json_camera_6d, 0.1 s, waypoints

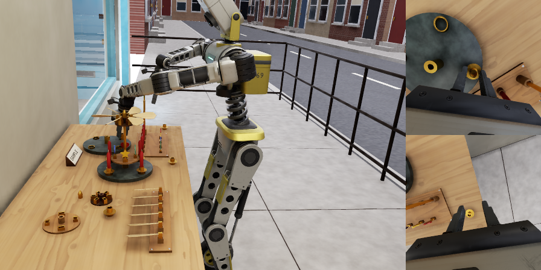R -254 -180 1907, -26 91 31, -4 -33 94, 40. L -372 -6 1691, -21 87 45, 65 -22 73, 28. Base. Camera 610, 5 -94 -33
{"right": {"position": [-0.254, -0.180, 1.907], "rotation": [-0.964, -0.235, -0.124, -0.040, -0.334, 0.942], "gripper": 0.040}, "left": {"position": [-0.372, -0.006, 1.691], "rotation": [-0.732, -0.446, 0.515, 0.648, -0.222, 0.729], "gripper": 0.028}, "base": [0.000, 0.000, 0.000]}

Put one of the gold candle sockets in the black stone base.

{"right": {"position": [-0.253, -0.179, 1.906], "rotation": [-0.964, -0.235, -0.124, -0.040, -0.334, 0.942], "gripper": 0.040}, "left": {"position": [-0.370, -0.034, 1.681], "rotation": [-0.732, -0.443, 0.518, 0.648, -0.216, 0.731], "gripper": 0.028}, "base": [0.000, 0.000, 0.000]}
